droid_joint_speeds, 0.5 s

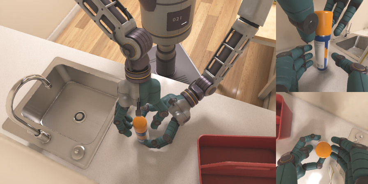R joints 51 39 47 107 -82 48 151, 732 -450 183, 31 -16 -94, -35 -94 4, 73, tips 0 -52 232, 37 49 234, 0 49 234, -37 48 234. L joints -6 86 15 78 99 40 -80, 732 -445 68, 21 -95 -22, -98 -22 0, 77, tips 0 54 231, 37 -51 234, 0 -52 234, -37 -52 234. Torso joints 240. Camera 1039 -497 968, -49 10 -86, 35 93 -10

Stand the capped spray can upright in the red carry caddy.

[0.01, 0.03, 0.00, 0.02, -0.08, -0.02, 0.06, 0.63, 0.000, 0.000, 0.000, 0.000, 0.000, 0.000, 0.000, 0.000, 0.000, 0.000, 0.000, 0.000, 0.00, 0.00, 0.00, 0.00, 0.00, 0.00, 0.00, 0.61, 0.000, 0.000, 0.000, 0.000, 0.000, 0.000, 0.000, 0.000, 0.000, 0.000, 0.000, 0.000, 0.000]
